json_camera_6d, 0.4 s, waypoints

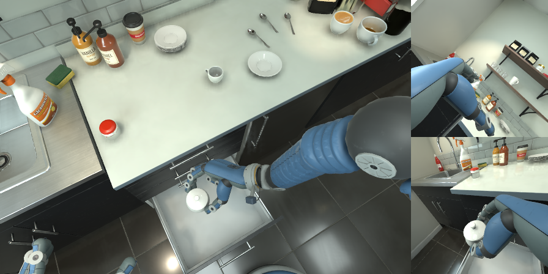R -19 221 890, -48 71 51, -63 -68 37, 75, tips 27 22 198, 42 123 200, 11 124 200, -19 69 89. L -256 257 505, 17 -84 51, 96 26 12, 154, tips 26 17 196, 37 -167 198, 7 -168 200, -22 -169 194. Camera 1714, -2 -44 -90
{"right": {"position": [-0.019, 0.221, 0.890], "rotation": [-0.611, 0.145, -0.779, -0.630, -0.685, 0.367], "gripper": 0.075, "thumb": [0.027, 0.022, 0.198], "index": [0.042, 0.123, 0.200], "middle": [0.011, 0.124, 0.200], "ring": [-0.019, 0.069, 0.089]}, "left": {"position": [-0.256, 0.257, 0.505], "rotation": [0.230, -0.467, -0.854, 0.958, 0.261, 0.116], "gripper": 0.154, "thumb": [0.026, 0.017, 0.196], "index": [0.037, -0.167, 0.198], "middle": [0.007, -0.168, 0.200], "ring": [-0.022, -0.169, 0.194]}}

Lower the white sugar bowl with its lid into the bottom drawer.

{"right": {"position": [-0.064, 0.323, 1.005], "rotation": [-0.481, 0.261, -0.837, -0.792, -0.539, 0.288], "gripper": 0.060, "thumb": [0.029, 0.043, 0.196], "index": [0.041, 0.114, 0.199], "middle": [0.011, 0.114, 0.198], "ring": [-0.019, 0.069, 0.089]}, "left": {"position": [-0.256, 0.257, 0.506], "rotation": [0.231, -0.464, -0.855, 0.958, 0.262, 0.117], "gripper": 0.154, "thumb": [0.026, 0.017, 0.196], "index": [0.037, -0.167, 0.199], "middle": [0.007, -0.168, 0.200], "ring": [-0.022, -0.169, 0.194]}}
